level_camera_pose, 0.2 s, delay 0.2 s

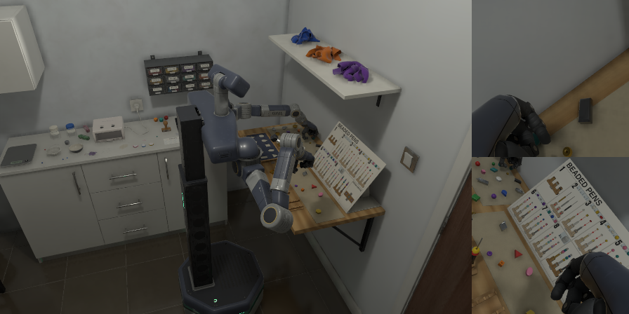R 278 939 1255, 0 100 0, 69 0 72, 12, tips 18 28 106, 17 66 108, 6 43 74, -10 40 66, -21 39 60. L 459 1173 1895, 0 100 0, -96 0 -27, 11, tips 18 -28 106, 18 -65 108, 6 -43 74, -10 -40 66, -22 -39 59. Base. Camera 2062, 0 57 82, 100 0 0
R570735564500600500569500572012t500500500i500500500m500500500r500500500l500500500 L615793724500600500404500473011t500500500i500500500m500500500r500500500l500500500 B500500500

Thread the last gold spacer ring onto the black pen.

Ri500499500m500500499 L616796723500600500404500472011
